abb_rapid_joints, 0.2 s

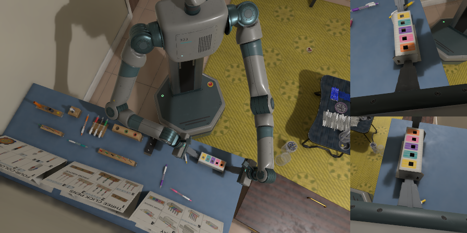R joints 23 34 -41 115 -136 68 -4, 567 -111 30, 37 49 -79, 80 -60 0, 0. L joints 56 4 -36 38 68 -100 72, 673 32 30, -37 -49 -79, -80 60 0, 0. Torso joints 762. Base. Camera 847 -242 1552, -33 4 -94, 23 97 -4
T_ROB_R: MoveAbsJ [22.9,34.5,-41.3,114.6,-135.7,68.0,-4.1], vmax, fine, tool0;
T_ROB_R: g_MoveTo 0.0;
T_ROB_L: MoveAbsJ [55.9,4.3,-35.8,37.7,67.8,-99.5,72.2], vmax, fine, tool0;
T_ROB_L: g_MoveTo 0.0;
Set_torso [761.5];
Set_base [0.0,0.0,0.0];

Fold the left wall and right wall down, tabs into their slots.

T_ROB_R: MoveAbsJ [23.2,34.1,-41.5,114.3,-136.0,68.1,-4.1], vmax, fine, tool0;
T_ROB_L: MoveAbsJ [55.4,4.4,-35.7,38.7,67.7,-99.6,72.9], vmax, fine, tool0;
Set_base [0.1,-0.1,0.0];
